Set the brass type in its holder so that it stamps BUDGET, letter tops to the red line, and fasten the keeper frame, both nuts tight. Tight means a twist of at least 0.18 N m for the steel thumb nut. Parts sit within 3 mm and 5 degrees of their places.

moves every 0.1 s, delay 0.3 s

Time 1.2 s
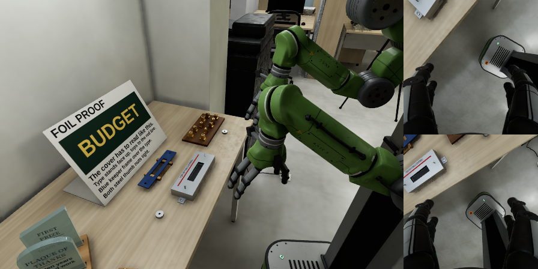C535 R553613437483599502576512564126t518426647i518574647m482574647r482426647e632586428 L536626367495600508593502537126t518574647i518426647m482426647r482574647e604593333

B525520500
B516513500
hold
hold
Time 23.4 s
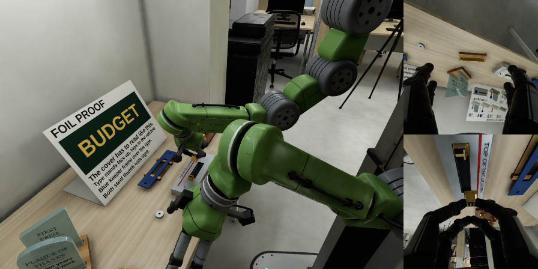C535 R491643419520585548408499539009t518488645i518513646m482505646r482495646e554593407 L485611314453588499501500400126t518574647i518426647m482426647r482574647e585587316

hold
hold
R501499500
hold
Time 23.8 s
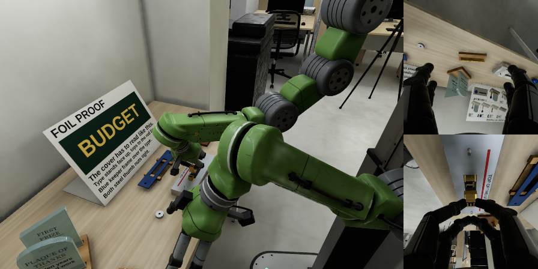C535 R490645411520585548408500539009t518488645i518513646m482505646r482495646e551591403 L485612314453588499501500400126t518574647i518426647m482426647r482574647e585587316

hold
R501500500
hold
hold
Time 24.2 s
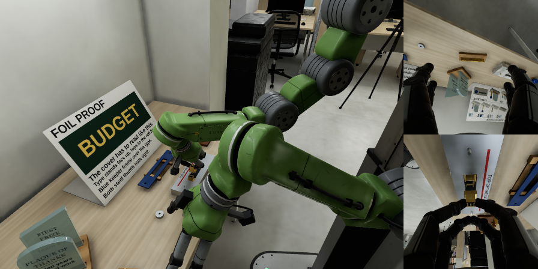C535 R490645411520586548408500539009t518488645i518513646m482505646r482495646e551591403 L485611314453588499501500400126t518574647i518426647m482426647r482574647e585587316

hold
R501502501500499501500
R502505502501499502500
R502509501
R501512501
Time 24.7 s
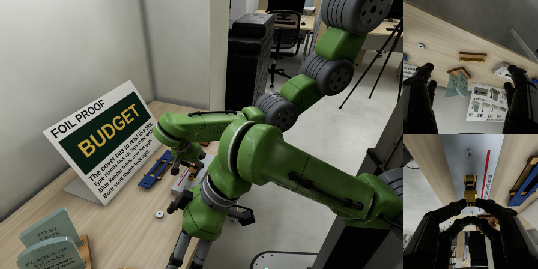C535 R490645411520586548408500539009t518488645i518513646m482505646r482495646e551591403 L485611314453588499501500400126t518574647i518426647m482426647r482574647e585587316

R501511500
R501508500
R501506499
R500505500
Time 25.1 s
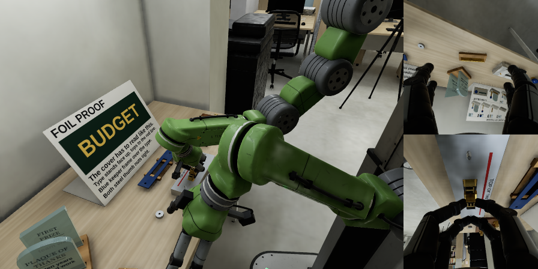C535 R490650412518585549408498538009t518488645i518513646m482505646r482495646e552594403 L485611314453588499501500400126t518574647i518426647m482426647r482574647e585587316

R500504499
R501504499
hold
hold
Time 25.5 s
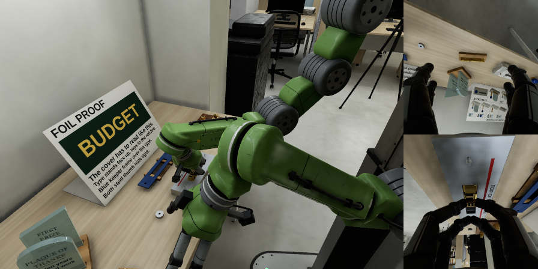C535 R490652411518585549408498538009t518488645i518513646m482505646r482495646e552595403 L485611314453588499501500400126t518574647i518426647m482426647r482574647e585587316

R500500500
hold
hold
Rt500519490i500470483m500470480r500530480 L492489500
R501498500t500507497i500489496m500489495r500511495 L486480500
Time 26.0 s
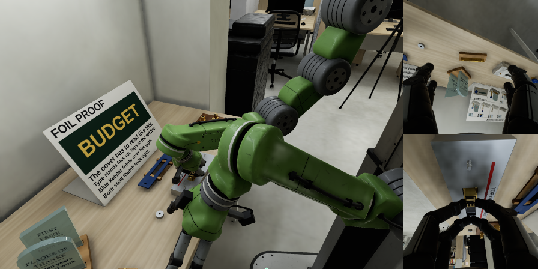C535 R490653411518585549408498538009t518488645i518513646m482505646r482495646e552595403 L485611314453588499501500400126t518574647i518426647m482426647r482574647e585587316

R501489500t500499500i500500501m500501500r500499500e500501500 L496478500e490488500
R501479502t500499500i500501500r500499500 L511482501
R501476513t500499500i500501500m500501500r500499500 L514489501
R501477526500499500500t500499499i500502499m500501499r500499499
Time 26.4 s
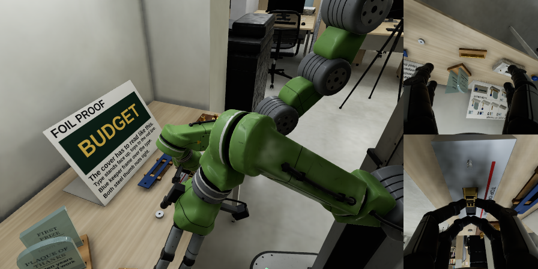C535 R490653411518585549408498538010t518487645i518513646m482505646r482495646e552595403 L482607314453588499501500400126t518574647i518426647m482426647r482574647e581586316

R498477539t500494500i500505499m500506499r500494499
R496475549500499499500t500493501i500506500m500513500r500488500
R496475555500498499500t500496501i500503500
R496477555r500492501
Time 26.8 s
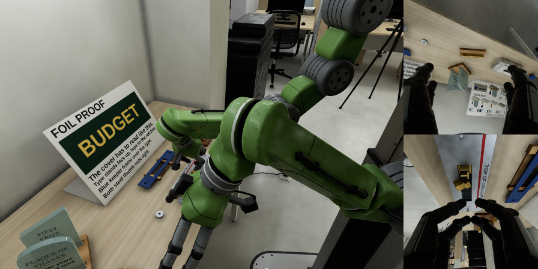C535 R489644416517586548407498537014t518485645i518515646m482507647r482492647e553594405 L485603314453588499501500400126t518574647i518426647m482426647r482574647e583583316

R497479554500498500500 L502499500
R498481554
R498485554500498500500i500500501r500499500
R497488554
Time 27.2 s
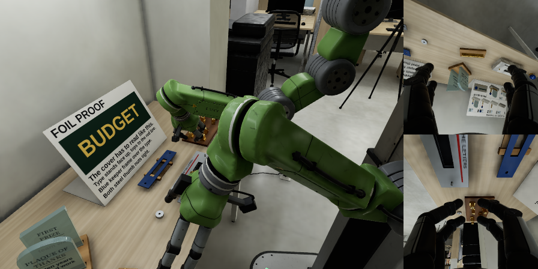C535 R487633441517586548406499535024t518479646i518520646m482520647r482481647e553592412 L485603314453588499501500400126t518574647i518426647m482426647r482574647e583583316

R496491553500498499500
R496494551
R498496539
R499498524501499501500
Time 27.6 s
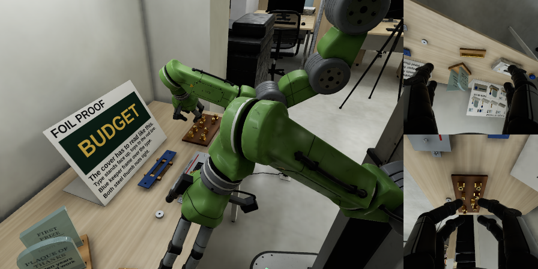C535 R486628461516587547406499533025t518479646i518520647m482520647r482480647e550591421 L485603314453588499501500400126t518574647i518426647m482426647r482574647e583583316

R500499511
hold
hold
hold
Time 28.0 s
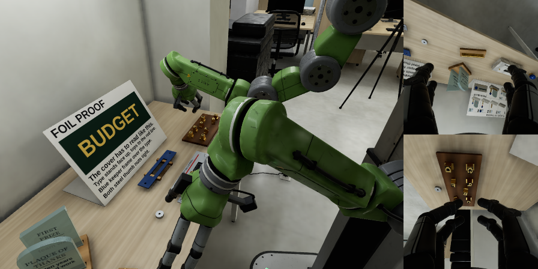C535 R485627479516586548405500532024t518479646i518520647m482520647r482480647e547589427 L485603314453588499501500400126t518574647i518426647m482426647r482574647e583583316

hold
hold
L501499501
hold
hold
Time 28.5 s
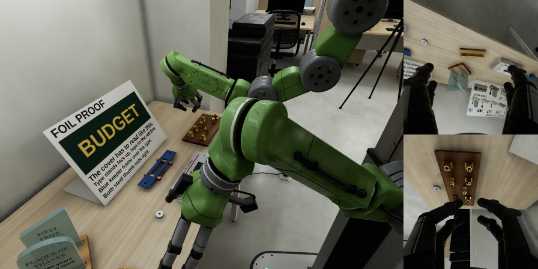C535 R485626479516586548405500531024t518479646i518520647m482520647r482480647e547589428 L485603314453588499501500400126t518574647i518426647m482426647r482574647e583583316

hold
R501501499 L501502500
R501507499e499507500 L501508500e499508500
R501515500e499515500 L502515500e499516500
R501522500e500521500 L501522500e500521500
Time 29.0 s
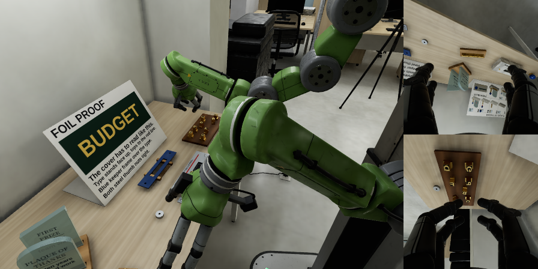C535 R485626479515586548405500531024t518479646i518520647m482520647r482480647e547589428 L485603314453588499501500400126t518574647i518426647m482426647r482574647e583583316

R501525500e500522500 L501525500e500522500
R501524499e500523500 L501524500e500523500
R502522499e499523500 L501522499e499523500
R501521500e499522500 L501521499e499522500
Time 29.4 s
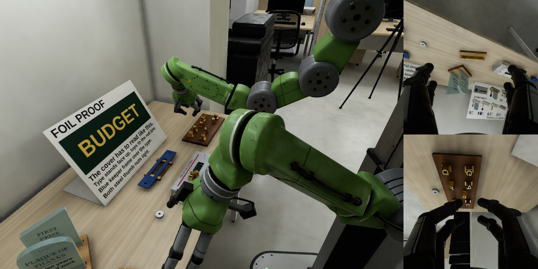C535 R485633479515586548405500531024t518479646i518520647m482520647r482480647e547595428 L485609314453588499501500400126t518574647i518426647m482426647r482574647e583589316

R501521500e499521501 L501521500e499522500
R501520500e499521500 L501520500e499521500
R501516499e499520500 L501516500e497520500
R501509499e498514501 L501509499e497514500
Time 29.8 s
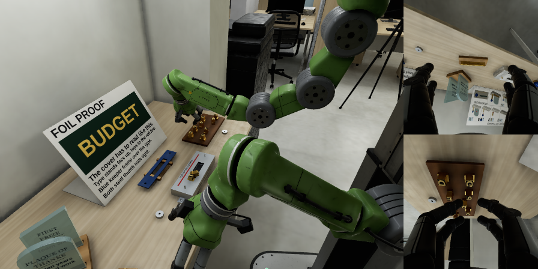C535 R485643479516586548405500531024t518479646i518520647m482520647r482480647e547605427 L485619314453588499501500400126t518574647i518426647m482426647r482574647e583599316

hold
R501499500
hold
hold
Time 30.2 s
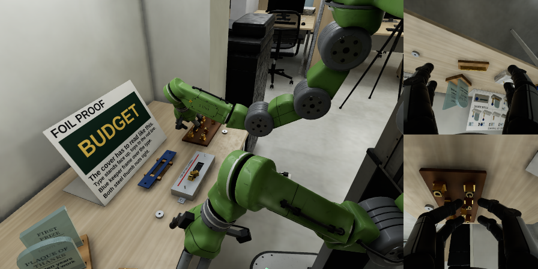C535 R485650479516586548405500531024t518479646i518520647m482520647r482480647e547613427 L485626315453588499501500400126t518574647i518426647m482426647r482574647e583607316

L501500500
R502503499499501500500
R502507499
R502512499500501500500
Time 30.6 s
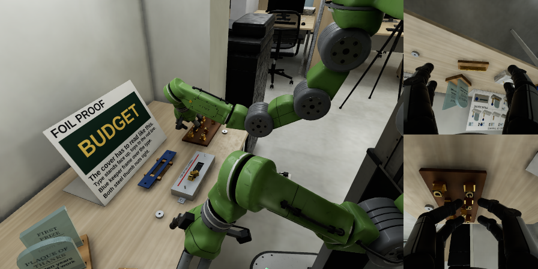C535 R485650479515586548405500531024t518479646i518520647m482520647r482480647e547613428 L485626314453588499501500400126t518574647i518426647m482426647r482574647e583607316

R502514500
R501510499
R501503500500500500500
hold
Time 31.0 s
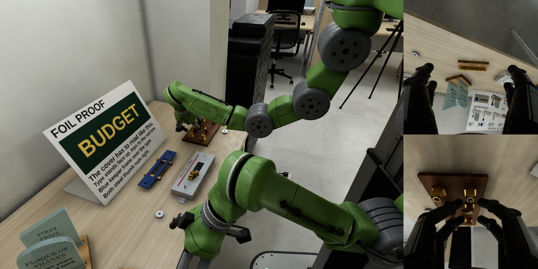C535 R485653479516587547405500532024t518479646i518520647m482520647r482480647e547614428 L485626314453588499501500400126t518574647i518426647m482426647r482574647e583607316

hold
Rt500502501i500496500m500497500r500503500
R501499499t500504501i500494500m500495500r500506500
Rt500505500i500494500m500495500
Rt500506500i500494500m500495500r500506500
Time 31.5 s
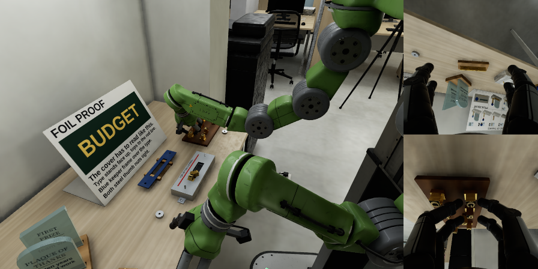C535 R485656479517587547405500533024t518479646i518520647m482520647r482480647e548614427 L485626314453588499501500400126t518574647i518426647m482426647r482574647e583607316

Rt500506500i500493500m500495500r500506500
Rt500501500i500498499m500495500r500506500
Rm500495500r500506500
Rm500494500r500506500
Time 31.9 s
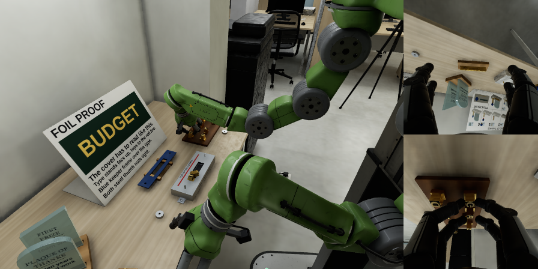C535 R485656479517587547405500533014t518484647i518515647m482515647r482485647e548614427 L485626314453588499501500400126t518574647i518426647m482426647r482574647e583607316

Rm500494500r500505500
Rt500503499i500497499m500499499r500502499
Rt500513495i500482493m500485492r500516492
Rt500523489i500468483m500471482r500529481
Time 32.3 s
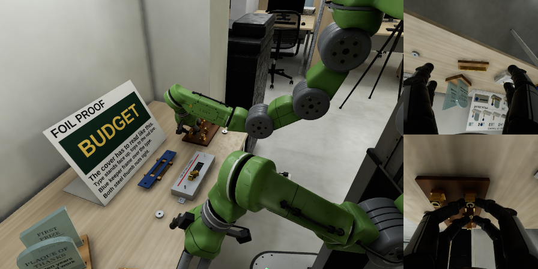C535 R485656479517587547405500533014t518485647i518514647m482510647r482492647e548614427 L485626314453588499501500400126t518574647i518426647m482426647r482574647e583607316

Rt500529483i500460473m500463473r500537472
Rm500464474
R501498500i500460474
R501493500t500528484
R501487500
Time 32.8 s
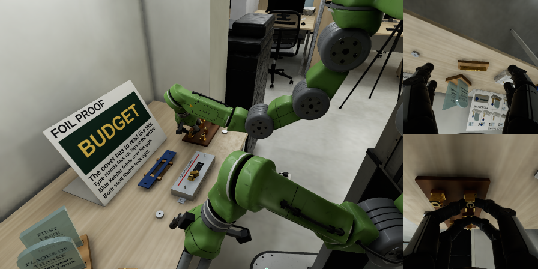C535 R485656479517587547405500533009t518487646i518512647m482506645r482496646e548614427 L485626314453588499501500400126t518574647i518426647m482426647r482574647e583607316

R501480499
R501475498500498500500
R501477492500490500500
R501481485500479500500
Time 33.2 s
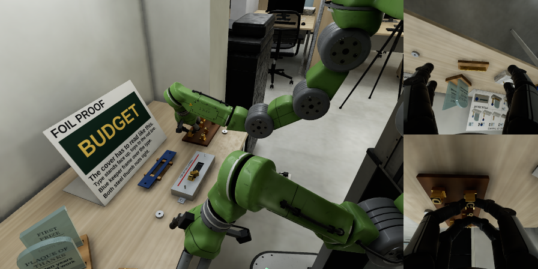C535 R485653479516587547405500533009t518487646i518513646m482505645r482496645e548614428 L485626315453588499501500400126t518574647i518426647m482426647r482574647e583607316

R501488475500467500500
R502492469500458500500
R502496466500454500500
R502498466500453500500
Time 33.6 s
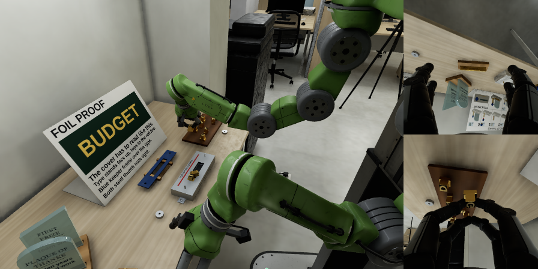C535 R485644476509587549402500517009t518487646i518513646m482505645r482496645e551613426 L485626315453588499501500400126t518574647i518426647m482426647r482574647e583607316

R501500466500453500500
R501500466500454500500
R499500466500454500500
R497500466500453500500
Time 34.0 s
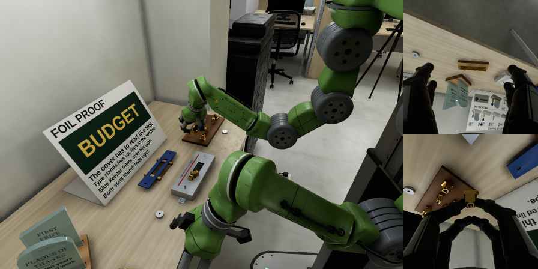C535 R484642463481587546408500462009t518487646i518513646m482505645r482496645e567621420 L485626314453588499501500400126t518574647i518426647m482426647r482574647e583607316

R497500466499453500500
R498500466499453500500
R503499465499453500500
R509500463499453500500
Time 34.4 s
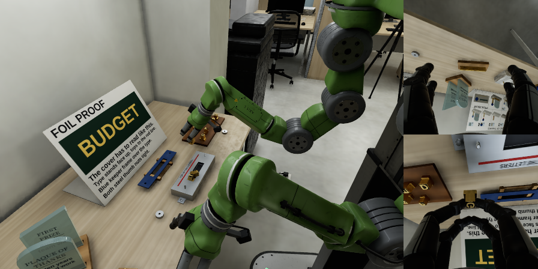C535 R483642448456587524453501412009t518487646i518513646m482505645r482496645e578623418 L485626314453588499501500400126t518574647i518426647m482426647r482574647e583607316

R512500462499453500500
R511500463499453500500
R509501464500453499500
R507503466500455499500
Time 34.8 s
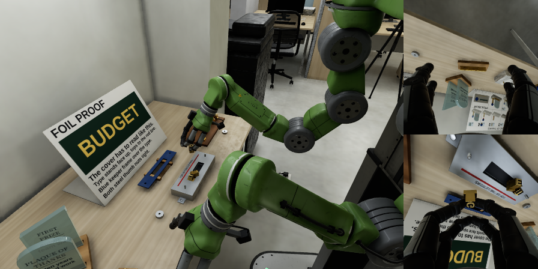C535 R484642430452587487528501404009t518487646i518513646m482505645r482496645e580623418 L485626314453588499501500400126t518574647i518426647m482426647r482574647e583607316

R505505474499465499500
R503506484499477499500
R502504493499489500500
R502501498
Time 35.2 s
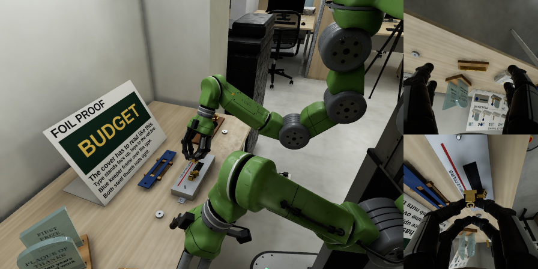C535 R488643416468587462577501437009t518487646i518513646m482505645r482496645e574619420 L485626314453588499501500400126t518574647i518426647m482426647r482574647e583607316

hold
hold
R500503499500500499500
R500506499500500498500
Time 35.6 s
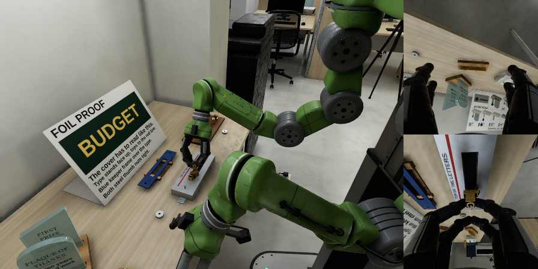C535 R489645409481587454592500462009t518487646i518513646m482505645r482496645e571618420 L485626314453588499501500400126t518574647i518426647m482426647r482574647e583607316

R500510499
R501512500
R502512499
R502514499 L501500500
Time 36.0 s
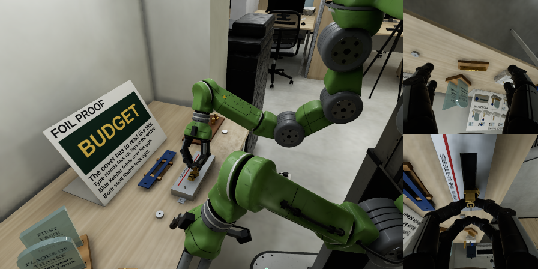C535 R489646409481587454592499462009t518487646i518513646m482505645r482496645e570618420 L485626314453588499501500400126t518574647i518426647m482426647r482574647e583607316

R502516498
R502517498i500463477
R501518497
R500518497
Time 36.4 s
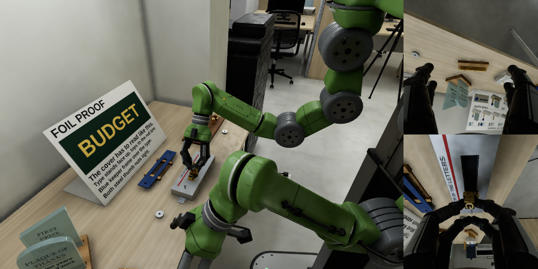C535 R488648409481587454592500462008t518486646i518511645m482505645r482496645e570619420 L485626314453588499501500400126t518574647i518426647m482426647r482574647e583607316

R500513496t501532483i500466481
R501514495
hold
R500513495
